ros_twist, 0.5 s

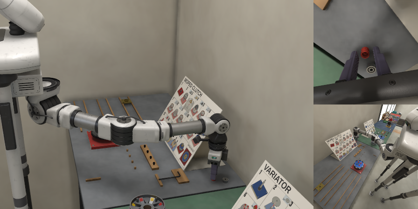R 861 -281 27, -1 -1 -100, 55 83 -1, 30. Base. Camera 229 -1472 903, 28 87 -40, 95 -30 3

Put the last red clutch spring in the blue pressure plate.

twist: {linear: {x: 0.000, y: 0.000, z: -0.001}, angular: {x: 0.00, y: 0.00, z: 0.00}}
gripper: {position: 0.015}
cmd_vel: {linear: {x: 0.000, y: 0.000}, angular: {z: 0.000}}
